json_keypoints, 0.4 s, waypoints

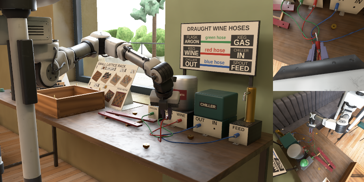R 683 -200 124, 44 24 -87, 46 -89 -1, 14. Base. Camera -224 -923 454, 70 69 -19, 70 -71 0
{"arm": {"points": [629.8, -228.7, 228.3, 675.1, -185.1, 124.6, 690.8, -215.6, 124.3]}, "base": [0.0, 0.0, 0.000]}

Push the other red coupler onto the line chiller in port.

{"arm": {"points": [654.8, -305.1, 220.3, 714.3, -291.6, 116.5, 715.3, -311.9, 116.4]}}
